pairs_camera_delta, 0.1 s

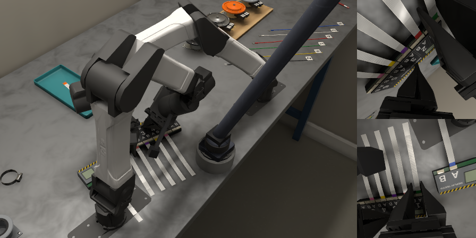R -125 92 991, 7 81 58, -85 35 -39, 20. L -96 17 1050, -53 14 83, -72 -59 -36, 0. Camera 795, 4 -70 -71

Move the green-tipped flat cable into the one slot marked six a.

R: position x=+0 y=+0 z=+0 rotation rx=+0.0 ry=+0.0 rz=+0.0 grip=-4 | L: position x=+0 y=+0 z=+0
